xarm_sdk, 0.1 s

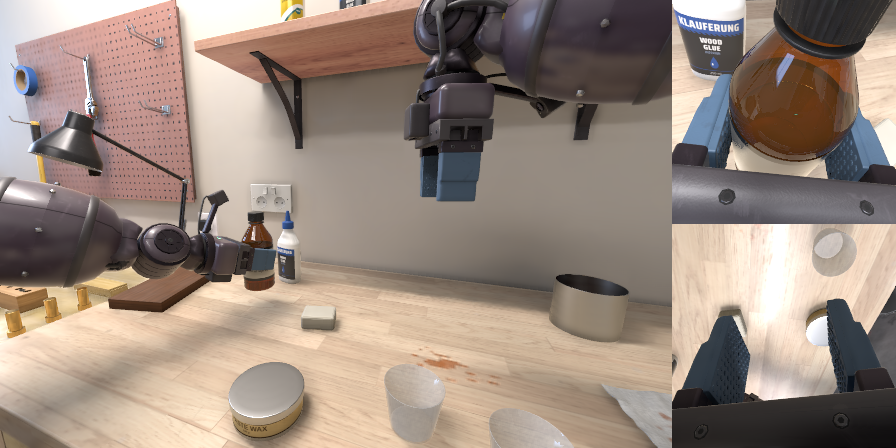R 719 17 256, -1 -1 -100, -95 -30 2, 54. L 820 350 110, 87 -41 -25, -43 -90 0, 58. Camera 364 30 276, 93 32 -19, 33 -95 0
right.set_servo_cartesian([719.0, 16.9, 255.8, 179.1, -0.2, -72.4])
right.set_gripper_position(492)
left.set_servo_cartesian([819.5, 350.4, 110.3, -180.0, -75.2, -25.3])
left.set_gripper_position(525)

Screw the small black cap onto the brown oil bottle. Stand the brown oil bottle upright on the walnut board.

right.set_servo_cartesian([718.9, 17.0, 255.9, 179.1, -0.2, -72.4])
left.set_servo_cartesian([821.6, 399.6, 111.3, -180.0, -75.2, -17.7])
left.set_gripper_position(472)
